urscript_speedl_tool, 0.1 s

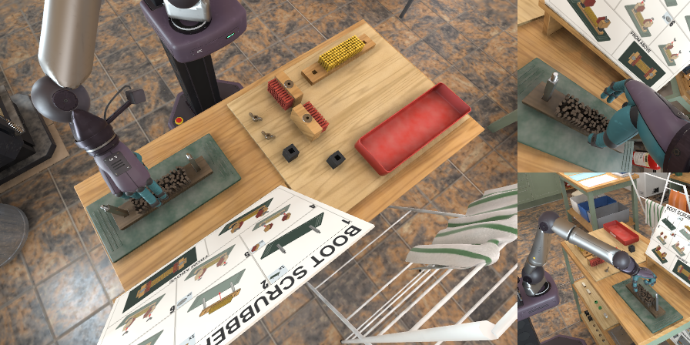R -244 559 160, 0 100 0, 58 0 -82, 72, tips 15 3 124, 24 90 125, 6 90 125, -10 40 66, -22 39 60. Base. Camera 660, 1 95 32, 100 -1 0

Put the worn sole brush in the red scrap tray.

speedl(in_tool([0.000, 0.002, 0.117, 0.00, 0.08, -0.09]), a=5)
rq_move(64)
set_thumb([0.000, 0.000, 0.000])
set_index([0.000, 0.000, 0.000])
set_middle([0.000, 0.000, 0.000])
set_ring([0.000, 0.000, 0.000])
set_little([0.000, 0.000, 0.000])
set_base([0.000, 0.000, 0.00])
